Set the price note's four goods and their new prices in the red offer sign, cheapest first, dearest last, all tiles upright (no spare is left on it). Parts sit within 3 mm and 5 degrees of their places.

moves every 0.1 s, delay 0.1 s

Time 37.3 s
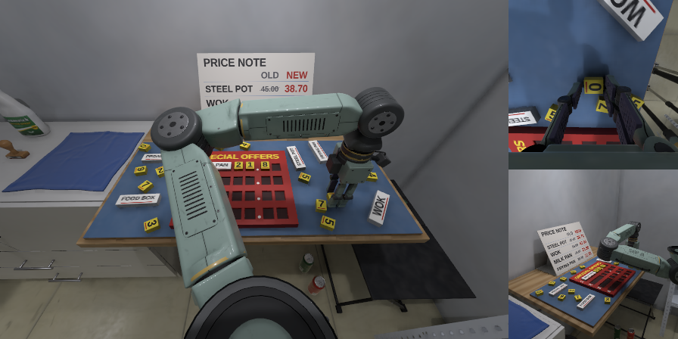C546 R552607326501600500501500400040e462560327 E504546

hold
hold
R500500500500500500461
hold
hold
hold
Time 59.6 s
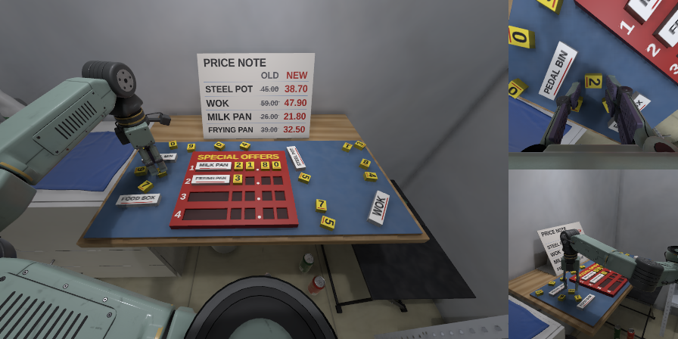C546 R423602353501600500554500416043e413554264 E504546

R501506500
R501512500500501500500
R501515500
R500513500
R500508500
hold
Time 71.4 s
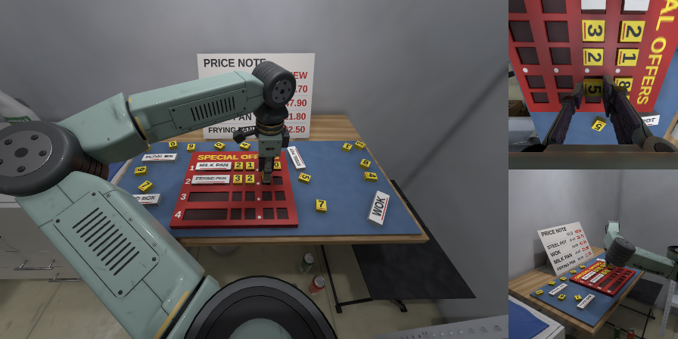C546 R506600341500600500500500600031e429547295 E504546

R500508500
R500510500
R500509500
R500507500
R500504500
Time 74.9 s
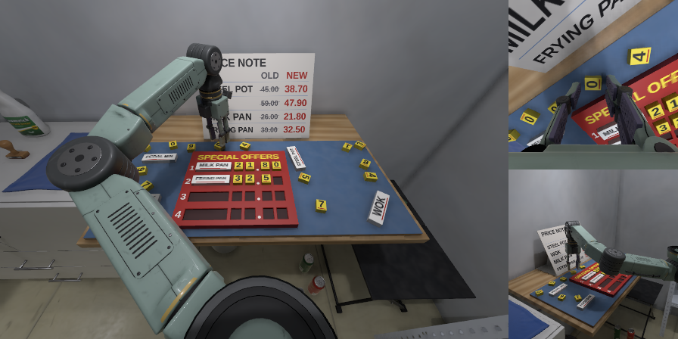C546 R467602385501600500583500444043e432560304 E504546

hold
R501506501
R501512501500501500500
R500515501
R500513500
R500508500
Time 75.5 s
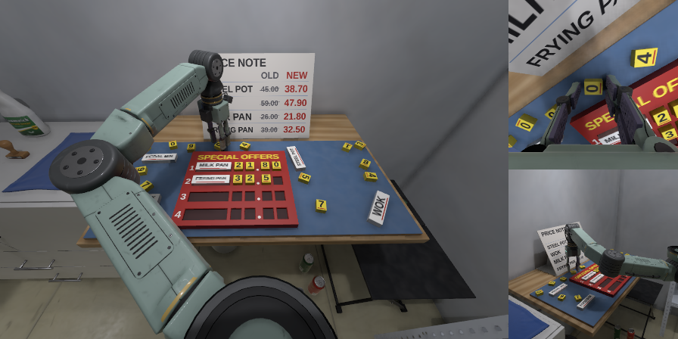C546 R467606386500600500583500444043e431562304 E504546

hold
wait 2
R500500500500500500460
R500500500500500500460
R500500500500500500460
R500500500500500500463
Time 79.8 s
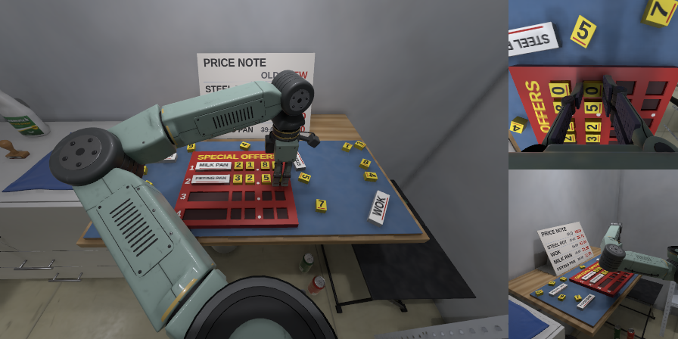C546 R516604341500600500500500400036e434557306 E504546

hold
hold
hold
R500496500
R500489500
R501483502500493500500
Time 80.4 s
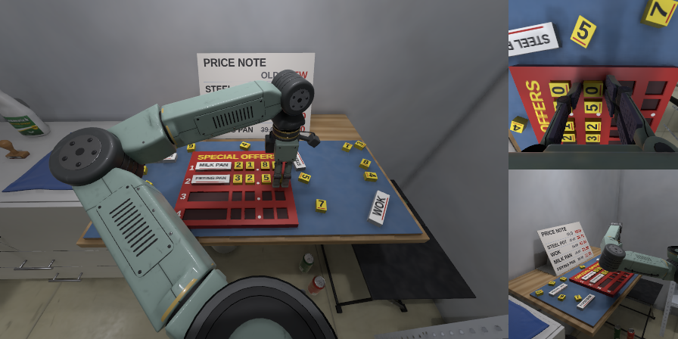C546 R516603341500600500500500400042e434556306 E504546

R504481505500480500500
R508481511500468500500
R512483517500460500500
R516487523500455500500
R517492526500454499500e522487513
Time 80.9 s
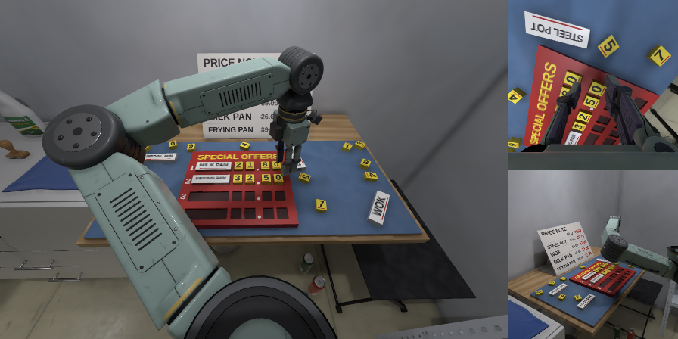C546 R520594347500600500546500411042e439548306 E504546

R518496526500455499500e521499518
R518500526500455500500e521501518
R518502526500454500500e522505519
R518504526501454500500e522503517
R516508523501458500500
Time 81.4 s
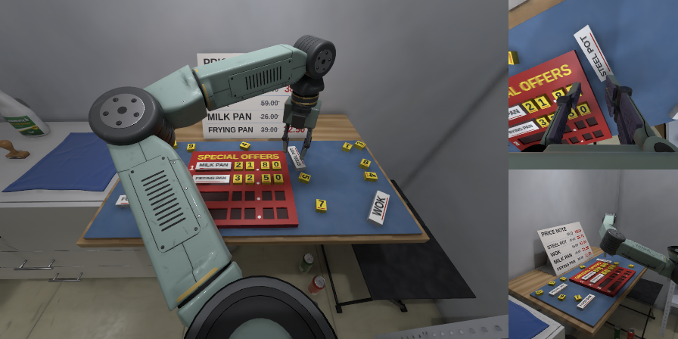C546 R530594361500600499598500480042e453545316 E504546

R512510518501464500500
R507513511501475500500
R503515505501488500500
R501514502
R500510500
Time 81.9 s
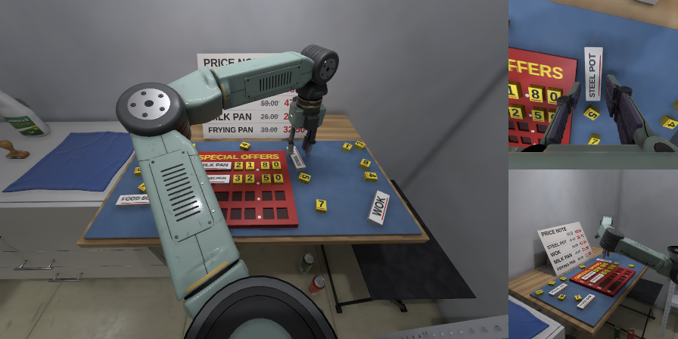C546 R534600366500600500599500517042e457545319 E504546

R500506500
hold
hold
hold
R500505499500501500500
R500511500
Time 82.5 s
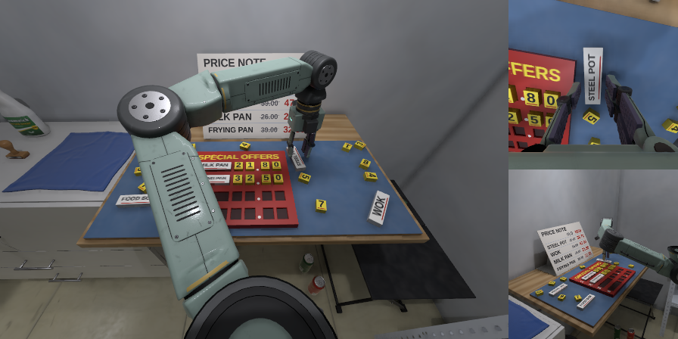C546 R534602366500600501599500517042e457546319 E504546

R500515500
R500513500
R500507500
R500503500
hold
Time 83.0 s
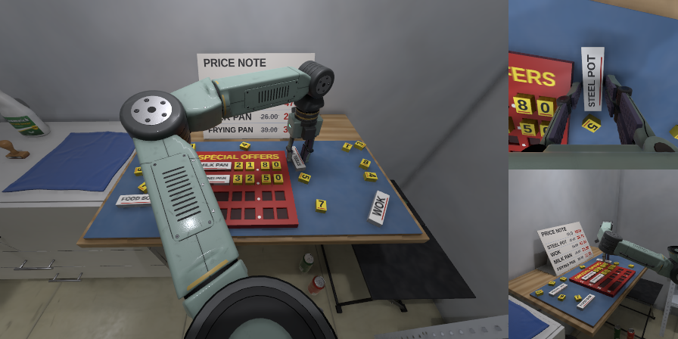C546 R534607366500600500599500516042e456549320 E504546

hold
R500500500500501500460
hold
hold
hold
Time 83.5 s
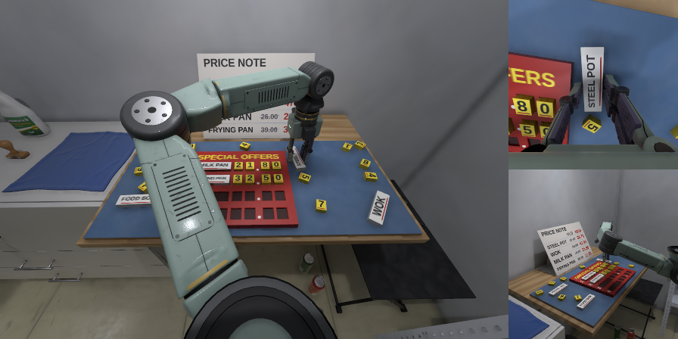C546 R534607366500600500599500515032e456549320 E504546

hold
hold
R500498500
R500489500
R498479499500501500500
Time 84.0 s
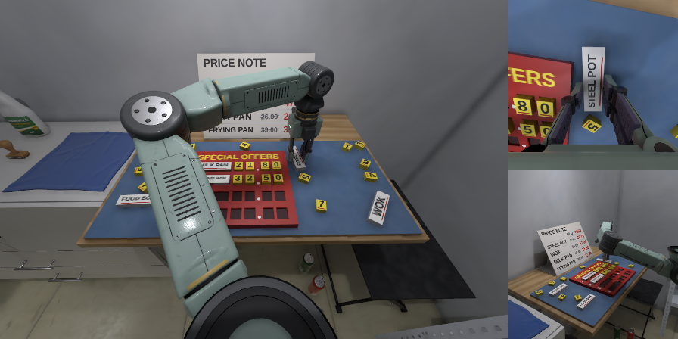C546 R534606366500600500599500515031e456548320 E504546

R488471493500511500500
R476471487500522500500
R462476478500531500500
R452484472499536500500
R446493469499537500500e454517468
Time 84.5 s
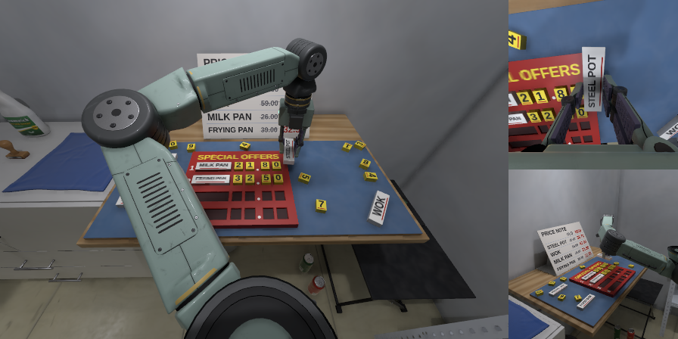C546 R522594360501600501598500482031e448545313 E504546

R444498468499537501500e455522465
R444500468499538501500e458517459
R445500468499538501500e462509452
R444500468499538501500e466501445
R443501467499538501500e469502441
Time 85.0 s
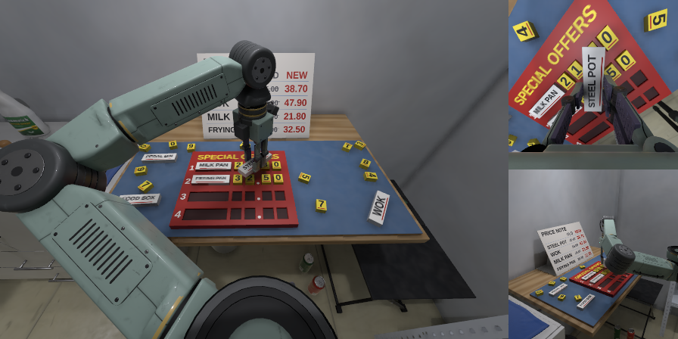C546 R491593342501600501560500420031e422553287 E504546

R445501468499537501500e475501440
R445503468499538501500e479500436
R451505472499534500500e486500443
R463508479499526500500e492500455
R479513488499515501500e496501474
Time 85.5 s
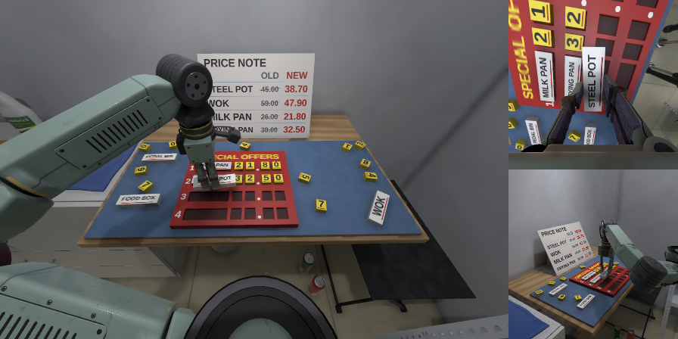C546 R466595328501600500505500400031e412554258 E504546

R492515495e498503490
R499512500
R500508501500500500500
hold
hold
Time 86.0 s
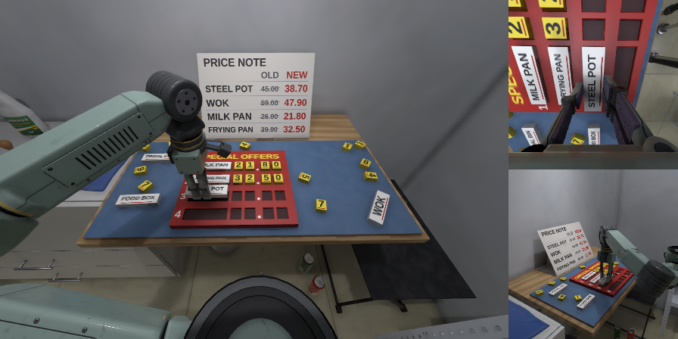C546 R464600327500600500500500400031e411555256 E504546

R500500500
hold
R500501500
R500504500
R500508500
R500509500
R500509500
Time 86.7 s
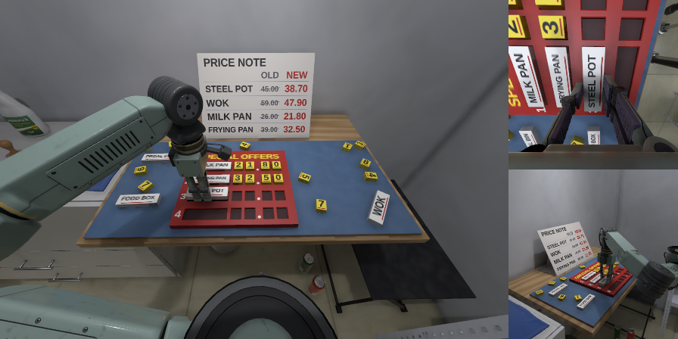C546 R464602327500600500500500400031e411556256 E504546

R500507500
R500504500
hold
R500501500
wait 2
R500501500500500500511
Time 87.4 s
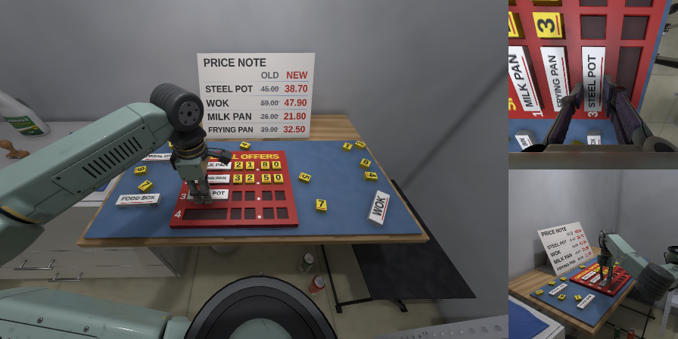C546 R464604327500600500500500400031e411558256 E504546

hold
hold
hold
hold
hold
R500496500
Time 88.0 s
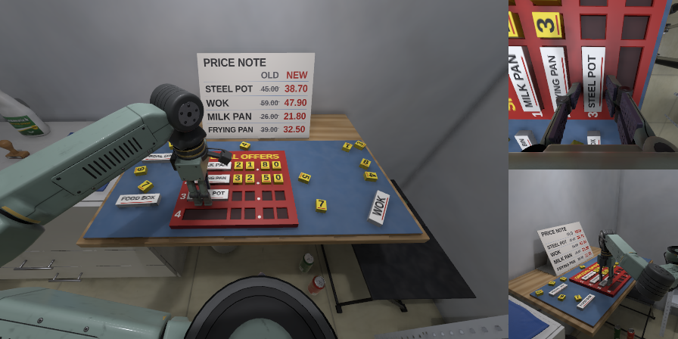C546 R464604327500600500500500400043e411558256 E504546

R500489500
R506481503500498500500
R519475509500496500500
R534477516500493500500
R547482522500492500500
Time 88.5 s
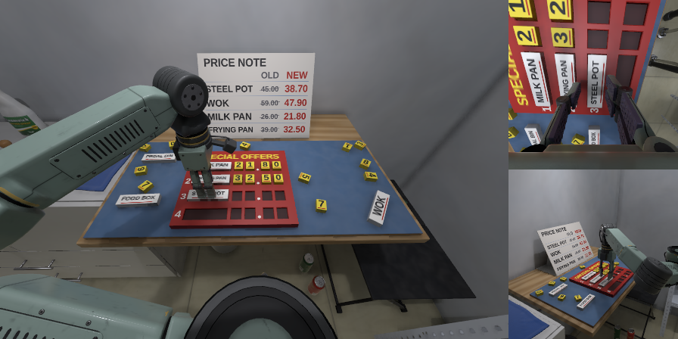C546 R471595330500600500506500400043e414551262 E504546

R555490524500491500500
R558496526500491500500e526483555
R558499526501491500500e527495558
R559501526501491499500e531498557
R557501526501491499500e533505556
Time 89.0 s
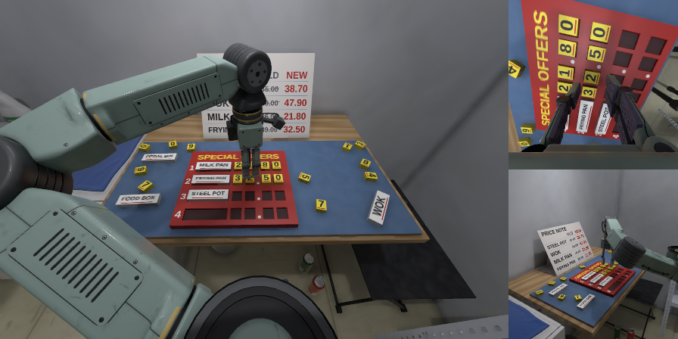C546 R500593343500600500521500402043e428543290 E504546

R558500526500491499500e538503553
R558501526500491499500e542499547
R558501527501491500500e545506546
R558500527501491500500e548509544
R557501526501491499500
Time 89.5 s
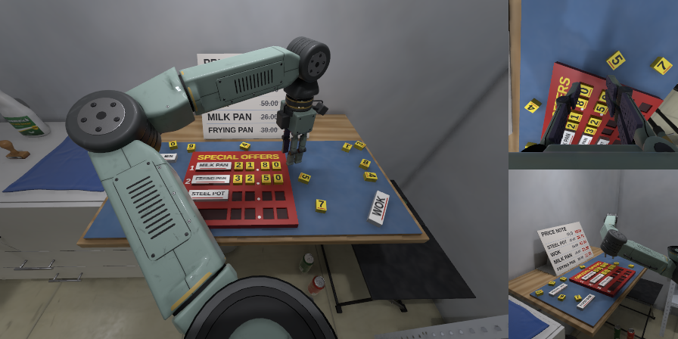C546 R529593356500600499537499407043e450546315 E504546

R558500526501491499500
R557501526501491500500
R557501527501491500500
R558501527501491500500
R557500526501491499500
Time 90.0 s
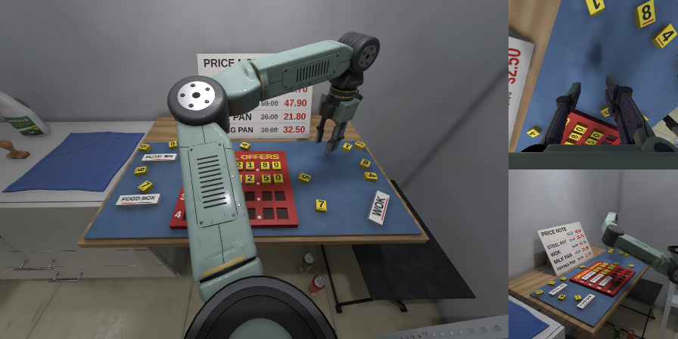C546 R559593369500600499551499414043e480545327 E504546

R558500527501491499500
R558502528501491500500
R556504527501491500500
R552508524502491500500
R543512521502493499500
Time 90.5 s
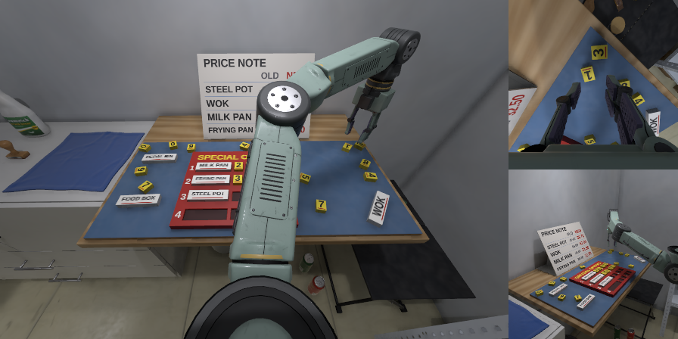C546 R588594381500600499564499423043e517550329 E504546

R529516515502495499500
R513517508
R502516503
R499511502
R499507501500500500500
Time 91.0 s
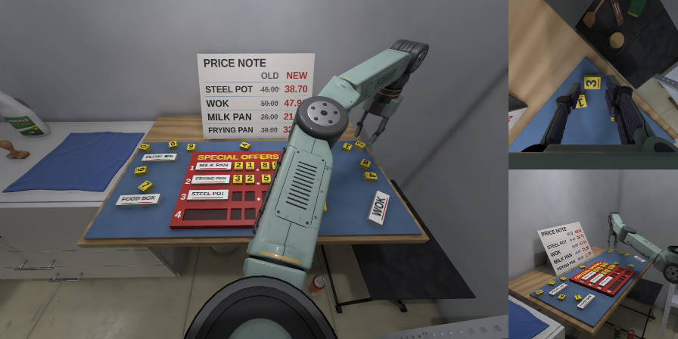C546 R596601384500600500568500426043e528555327 E504546

hold
hold
hold
R500506501
R500511501500501500500
R500515501
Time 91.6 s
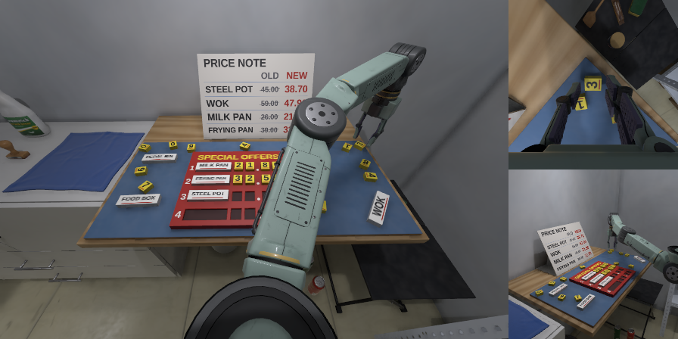C546 R596602385500600500568500426043e527556328 E504546

R500513500
R500508500
hold
hold
hold
R500500500500500500460
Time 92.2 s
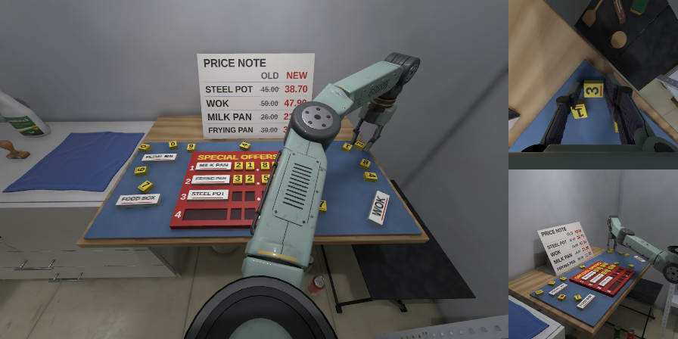C546 R596608385500600500567500426043e526558329 E504546

R500500500500500500460
R500500500500500500460
hold
hold
hold
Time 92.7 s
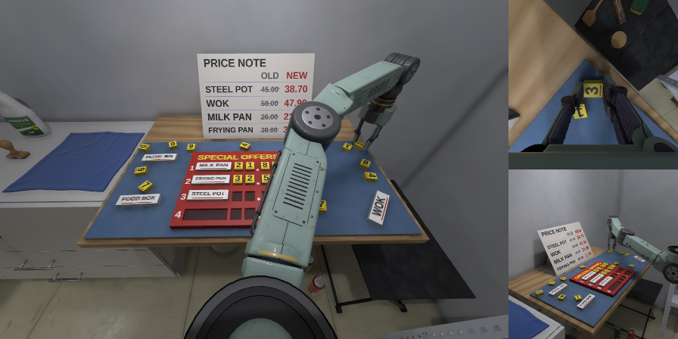C546 R596608385500600500567500426032e526558329 E504546

R500494500
R500484500
R494474496500502500500
R482470490500505500500
R467473483500508500500e451475503
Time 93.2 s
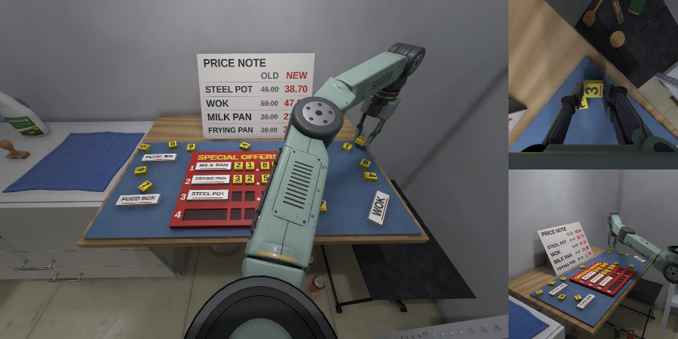C546 R593599383500600500565500424031e522553329 E504546

R453479475500509500500e433475503
R444488470499510500500
R440495468498511500500
R440499468498511501500
R441500467498511501500e433499488
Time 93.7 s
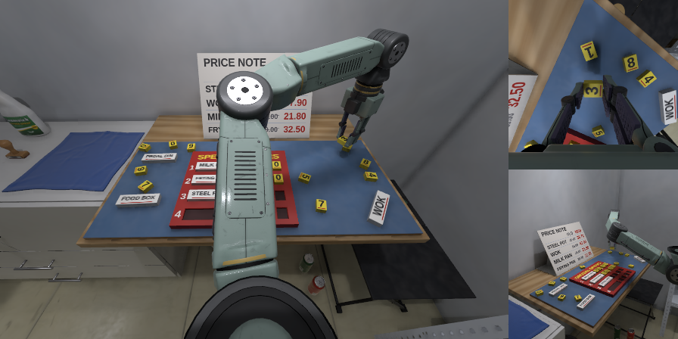C546 R566593369501600501550501413031e486543328 E504546

R442500468498511501500e436510488
R440500468499511500500e436512483
R440501468499511501500
R440500468499511501500
R442500468498511501500
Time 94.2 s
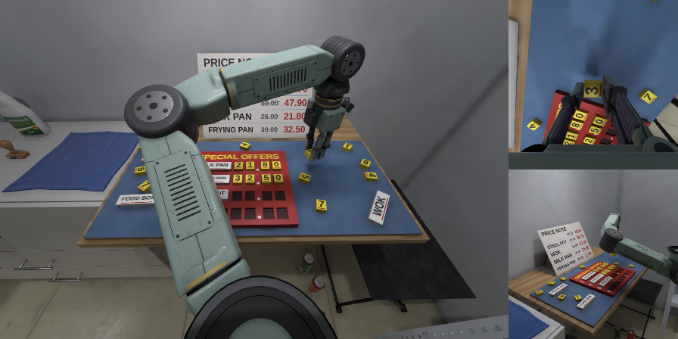C546 R539593355501600501534501406031e459546321 E504546

R441500468498511500500e448505462
R440501468499511500500e449506456
R440500468499511501500
R442501469499511501500
R441502469499511501500e459511445
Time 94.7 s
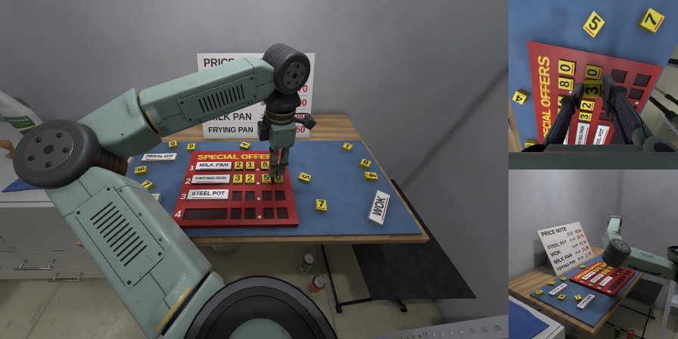C546 R509593339500600501515501401031e432550301 E504546

R446504470499510500500e466499438
R454506474499509501500e475499445
R469509483499506501500e484506465
R485514493499503500500
R496514499
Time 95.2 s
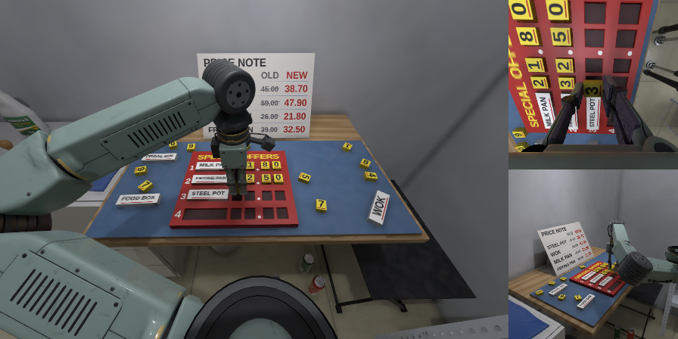C546 R486596327500600500501500400031e416554275 E504546

R500511500
R500505500
R500502500
hold
hold
R500504500
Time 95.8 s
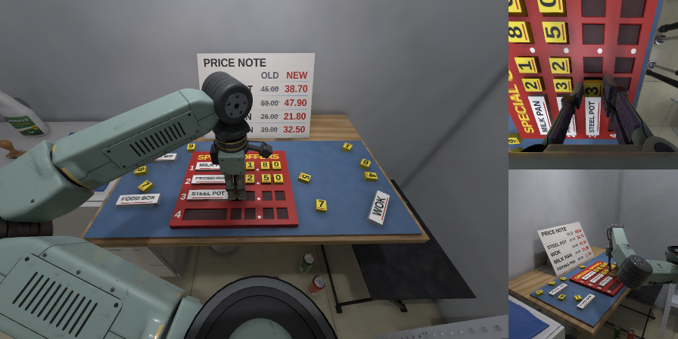C546 R486600327500600500500500400031e415556274 E504546

R500508500
R500510500
R500509500
R500507500
R500504501
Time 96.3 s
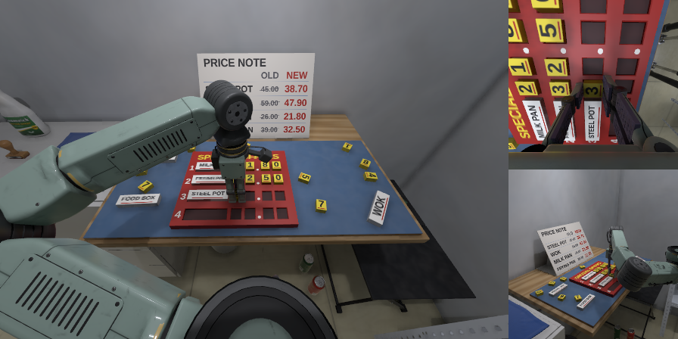C546 R486604327500600500500500400031e415558274 E504546

R500502500
hold
hold
R500501500500501500511
hold
hold
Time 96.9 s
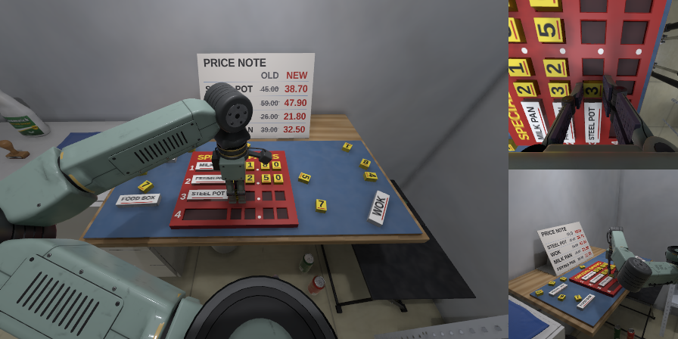C546 R486604327500600500500500400032e414559274 E504546

hold
hold
hold
R500496500
R500489500
R508481503500501500500
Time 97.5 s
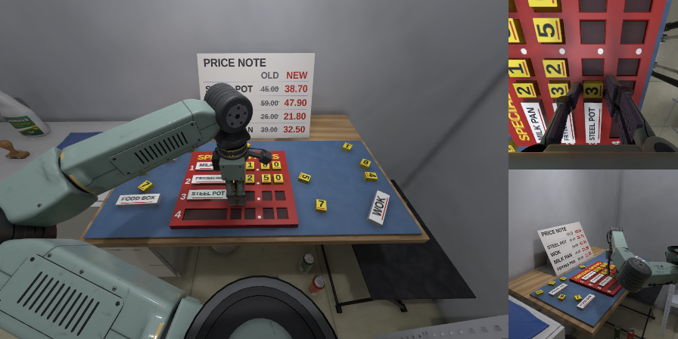C546 R486604327501600500500500400043e414559274 E504546

R521475507500504500500
R537477512500508500500
R551482517500510500500
R559491519500511500500
R561497520500511500500
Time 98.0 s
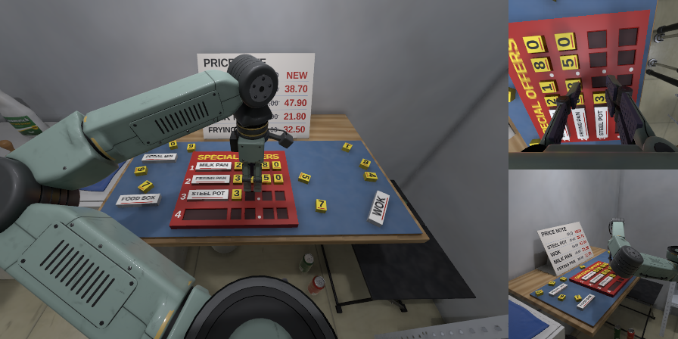C546 R500594332500600500490500400043e423551287 E504546

R562499520500511500500
R564500520500511500500
R562501520501511499500
R563501521501511499500
R562500521501511499500
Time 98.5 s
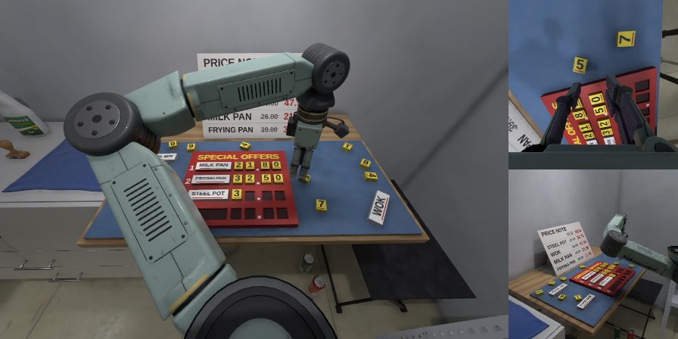C546 R534593342500600499469499405043e453545316 E504546

R563500520501511499500
R562501520501511499500
R563501521501511499500
R562502521501511499500
R562503521501511499500
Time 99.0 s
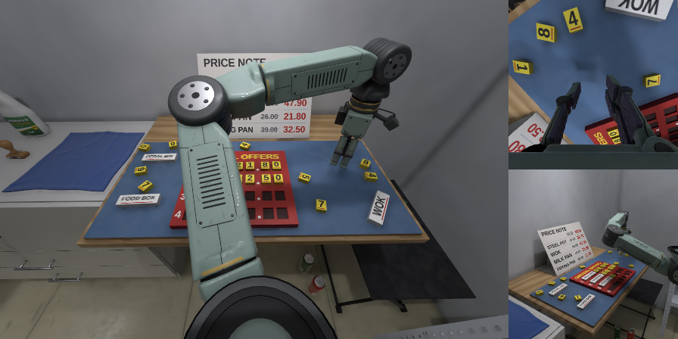C546 R564593351500600499453499412043e478545327 E504546

R556507519501510500500
R547512516501508500500
R531516511501506499500
R514518506
R502516503
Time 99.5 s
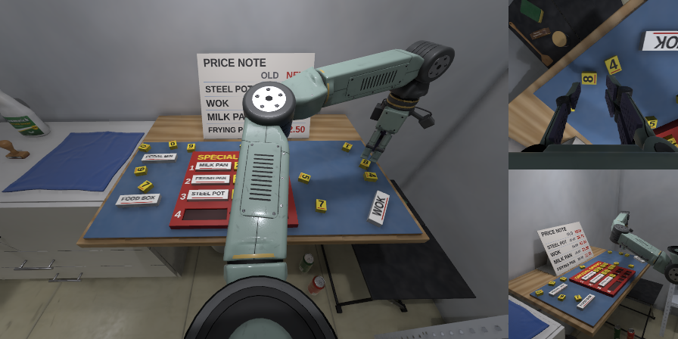C546 R590597359499600499440499420043e505550331 E504546

R499511502
R500506501
R500503500
hold
hold
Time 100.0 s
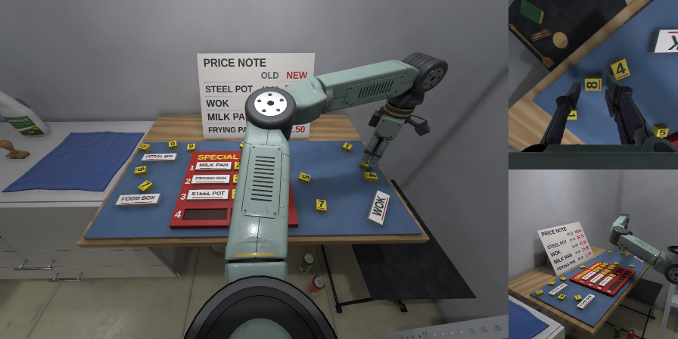C546 R590602359500600500439500421043e505552332 E504546

hold
R500505500500501500500
R500511500
R500515500
R500513500
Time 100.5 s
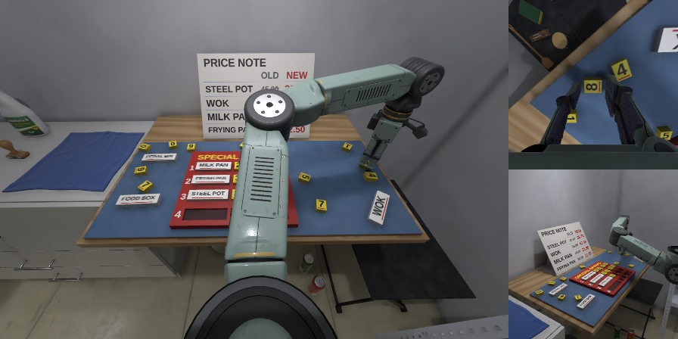C546 R590604359500600499439500421043e505553332 E504546

R500508500
R500503500
hold
hold
R500500500500500500460
R500500500500500500460
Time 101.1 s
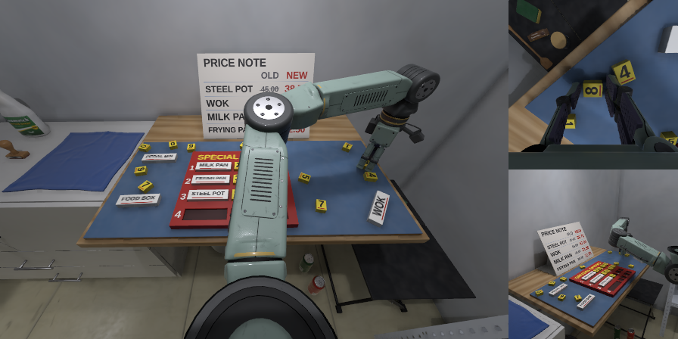C546 R590607359500600500439500421042e504555332 E504546

R500500500500500500460
hold
hold
hold
R500494500
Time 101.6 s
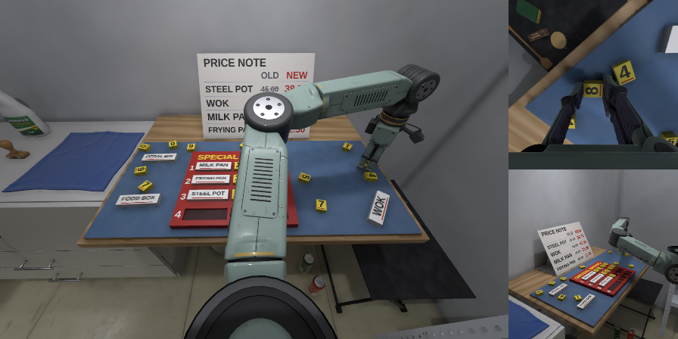C546 R590607359500600500439500421031e504555332 E504546

R500484500
R493475498500498500500
R480469493500495500500
R463472487500491500500
R448480482500489500500
